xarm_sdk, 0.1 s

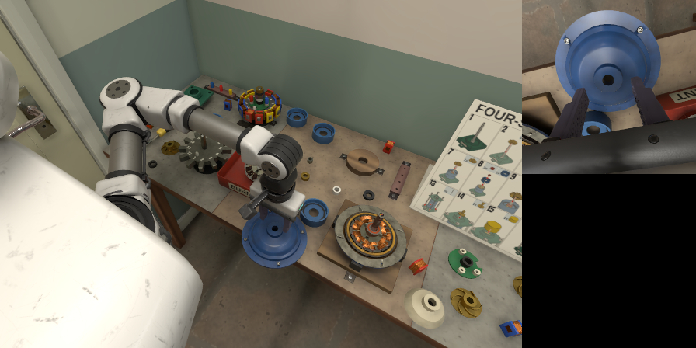R 521 -103 884, 0 1 -100, 2 100 1, 53. Base. Camera 199 -266 1499, 54 34 -77, 53 -85 -1
arm.set_servo_cartesian([520.8, -103.3, 884.1, 179.6, -0.3, 178.9])
arm.set_gripper_position(407)
base.move(0.0, 0.0, 0.0)

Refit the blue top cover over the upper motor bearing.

arm.set_servo_cartesian([521.2, -103.4, 881.7, 179.6, -0.2, 179.0])
base.move(0.0, 0.2, 0.0)
